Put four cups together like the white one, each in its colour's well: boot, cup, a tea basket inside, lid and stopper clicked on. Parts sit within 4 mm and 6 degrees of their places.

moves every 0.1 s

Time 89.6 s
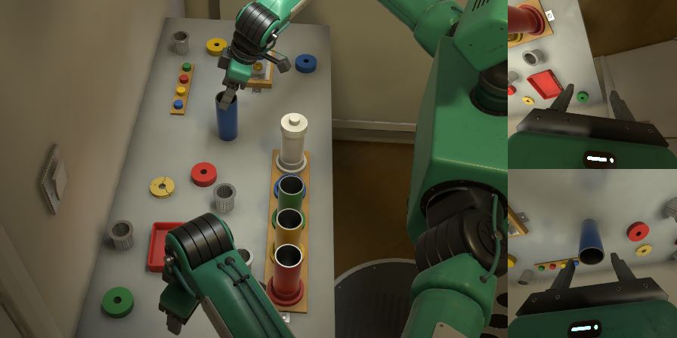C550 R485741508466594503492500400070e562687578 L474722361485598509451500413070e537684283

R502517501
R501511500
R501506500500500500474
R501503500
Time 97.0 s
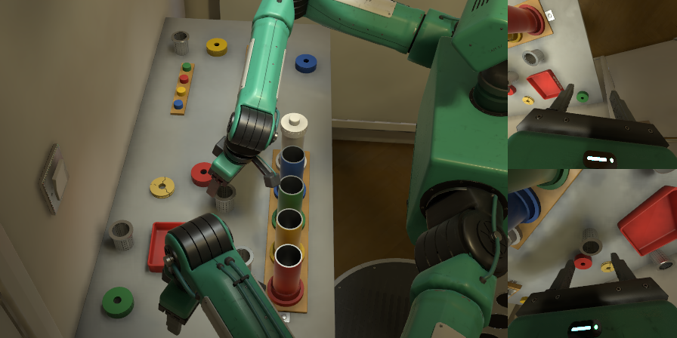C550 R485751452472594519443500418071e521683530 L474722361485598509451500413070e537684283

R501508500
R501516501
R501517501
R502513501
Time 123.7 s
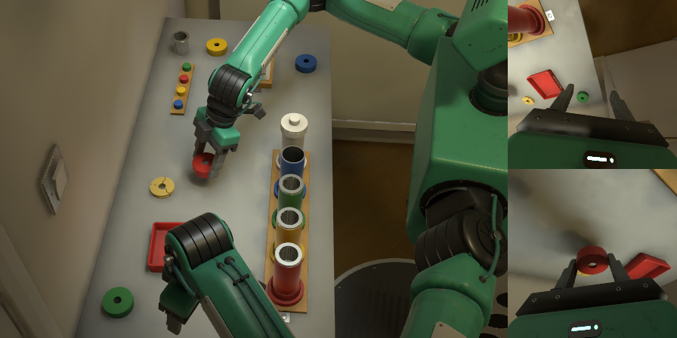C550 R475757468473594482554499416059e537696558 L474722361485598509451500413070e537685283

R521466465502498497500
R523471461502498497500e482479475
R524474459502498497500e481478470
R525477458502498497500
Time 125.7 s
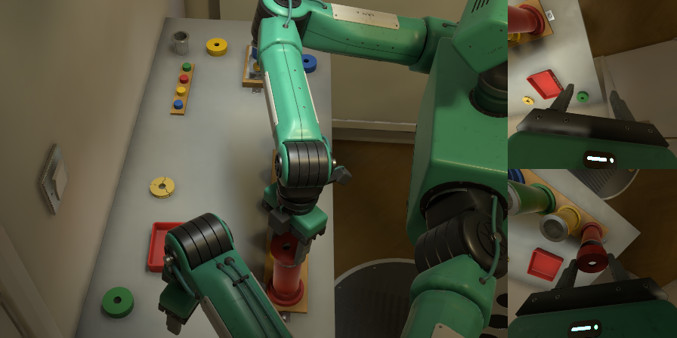C550 R516731396492599493564499423058e516675493 L474722361485598509451500413070e537685284

hold
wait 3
R501504501
R501508500499499500500
R501508500
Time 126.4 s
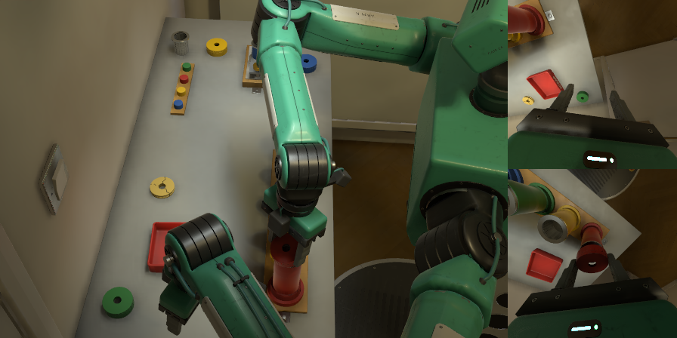C550 R516733396493599492565499424058e515676493 L474722361485598509451500413070e537685284

R501505501
R503503502
R504502502500500501500
R503502502497500505500
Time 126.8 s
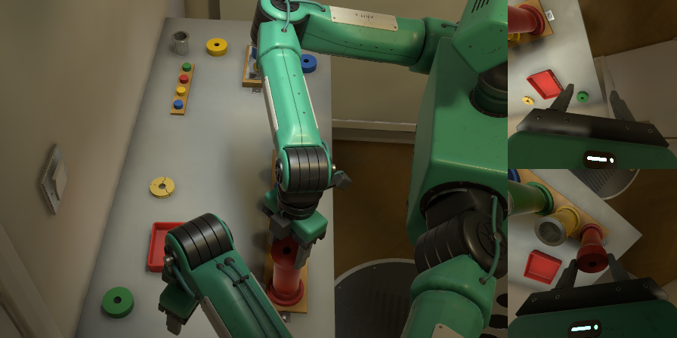C550 R516736397492599492565499424058e515677493 L474722361485598509451500413070e537685284

R503503502493500509500
R502503502490500512500
R502502502489500512500
R502503501493500508500
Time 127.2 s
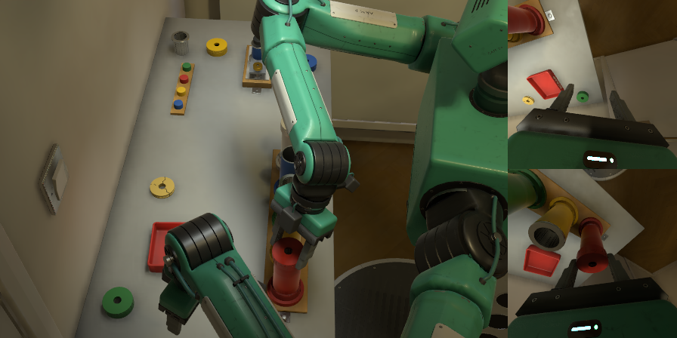C550 R517737397477595479565499424058e515677500 L474722361485598509451500413070e537685284

R501504501
R501503500
hold
hold
R501506500
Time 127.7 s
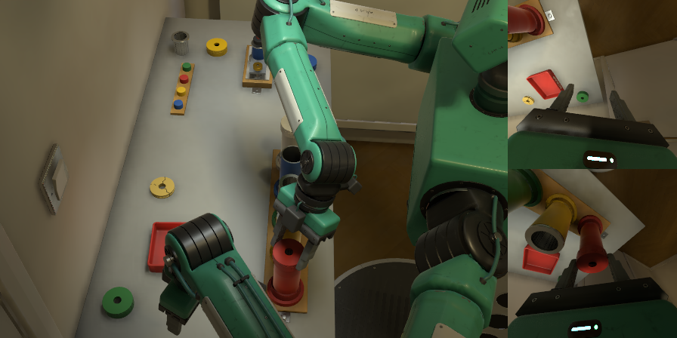C550 R517738397474594477565499424058e515677500 L474722361485598509451500413070e537685284

R500510500
R500513500
R499515500
hold
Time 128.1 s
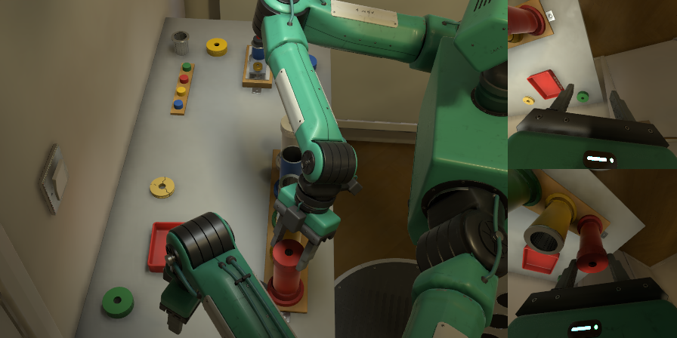C550 R517738397473593476565499424058e515677500 L474721362485598509451500413070e537685284

R500514500
R501508500
R501503501
R501502501
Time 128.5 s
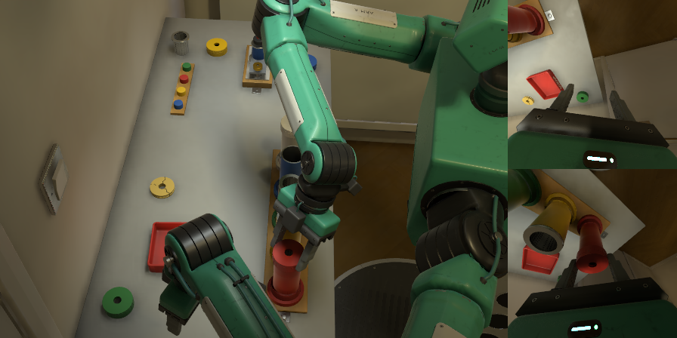C550 R517738397473593476565499424058e515677500 L474722361485598509451500413070e537685284

hold
hold
hold
R502502501501500499513
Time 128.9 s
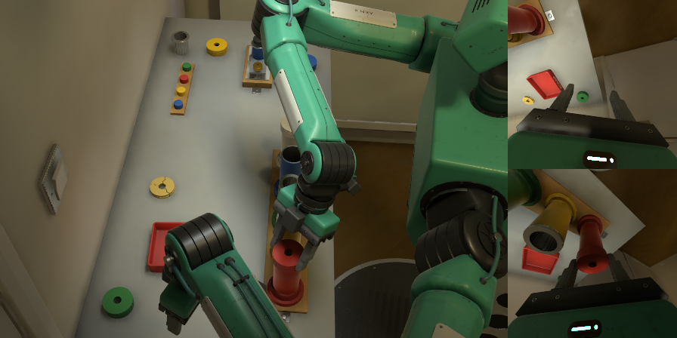C550 R517738397473593476565499424058e515677500 L474722361485598509451500413070e537685284

hold
hold
hold
R502498501500500500500
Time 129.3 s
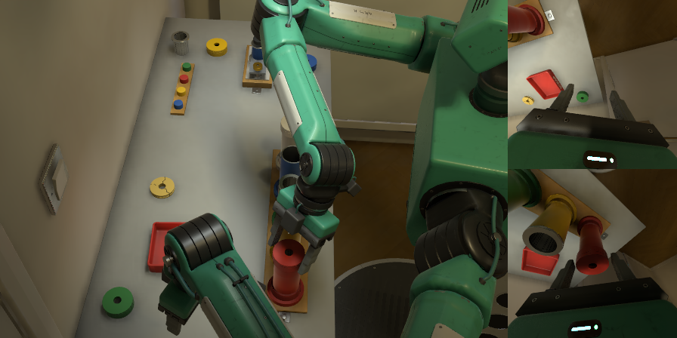C550 R517739397474594477565499424071e515677500 L474722361485598509451500413070e537685284

hold
R501499501
hold
hold
R501487503
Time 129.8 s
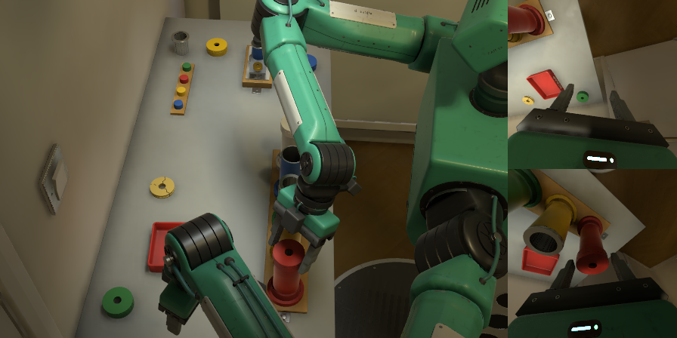C550 R517738397474594477565499424071e515677500 L474722361485598509451500413070e537685284

R499476507500501500500
R494474522500504500500
R488477538500507500500
R485484548500508500500
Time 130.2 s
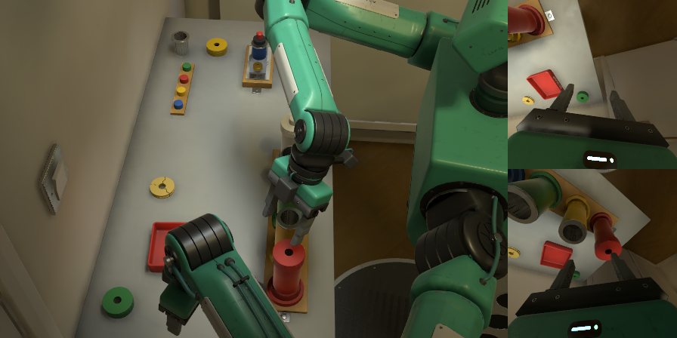C550 R513728409473594479559499420071e517672510 L474722361485598509451500413070e537685284

R484490551500509500500
R484495552500509500500
R484497551500509500500e517499546
R484499551500509500500
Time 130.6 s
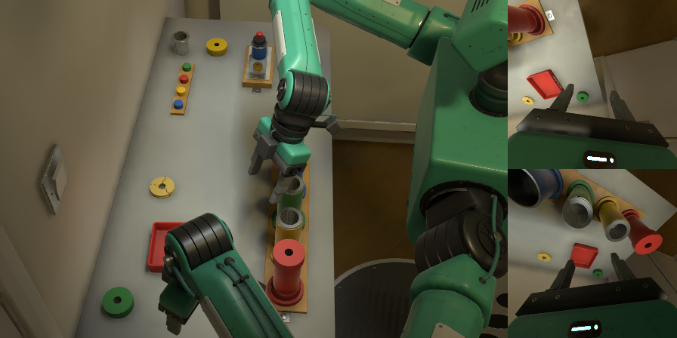C550 R505726431470594482548499412071e524672531 L474722361485598509451500413070e537685283

R484499551501509500500
R484501552501509500500
R483502552500509500500
R483502551500509500500
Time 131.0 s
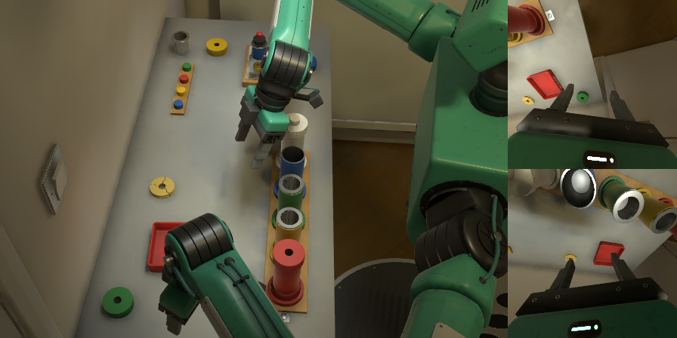C550 R497727454468594487536499407071e533674549 L474722361485598509451500413070e537685283

R484502551501509500500
R484502551501509501500
R484503551500509501500
R484503551500509500500e526506527
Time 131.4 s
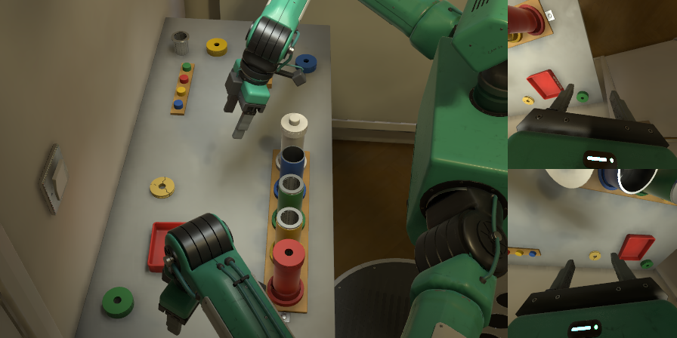C550 R489729476467594491523499403071e544678564 L474722361485598509451500413070e537685283

R484504551500509500500e525505523
R484504551500509500500
R485504551500509500500
R484504551501509500500
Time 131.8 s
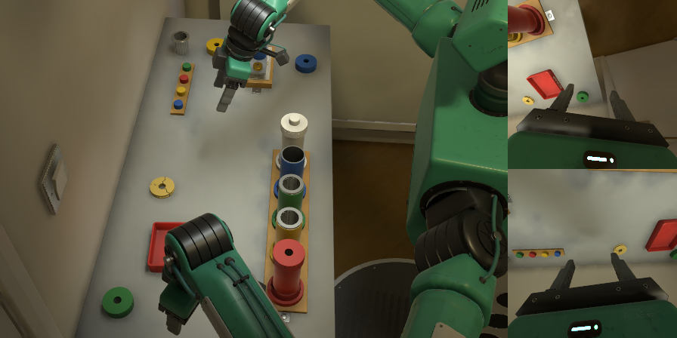C550 R483730496466594495511499401071e556681573 L474722361485598509451500413070e537685283

R484505551501509500500
R484505550500509500500
R484505551500509501500e517504511
R485505551501509501500
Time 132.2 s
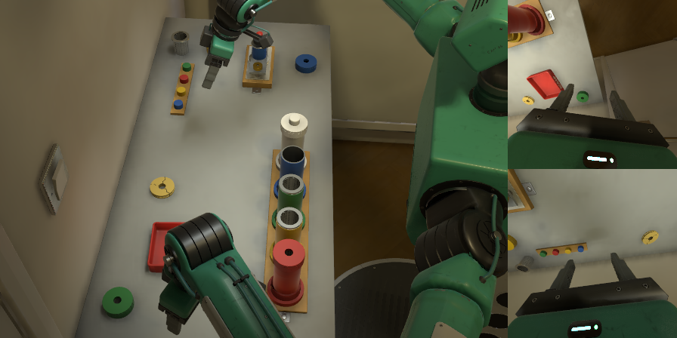C550 R474733521466594501495499400071e563684579 L474722361485598509451500413070e537685283

R485504551501509500500
R484505551500509500500
R484506551500509501500
R485507550500509500500
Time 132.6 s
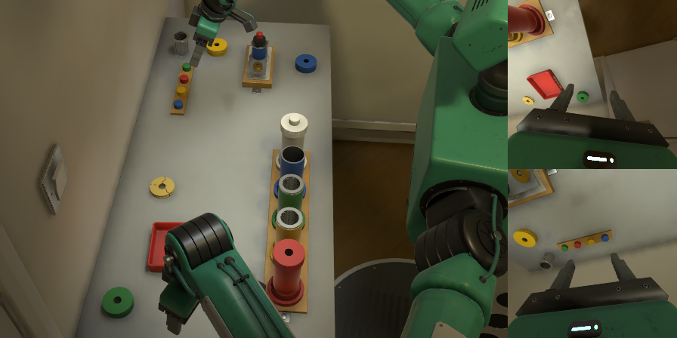C550 R467736543466594506482499402071e568686582 L474722361485598509451500413070e537685283

R485507550500509500500
R484507550501508501500
R484507550501508501500e495503498
R485508549500509500500e491503496
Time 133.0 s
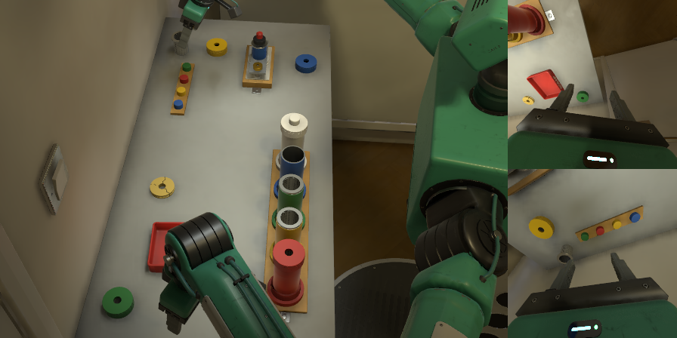C550 R460740563467594510471500404071e568689582 L474722362485598509451500413070e537685283

R485510549500509500500e491503495
R484512549501509501500e486505493
R485513546501508501500
R489515536501506500500
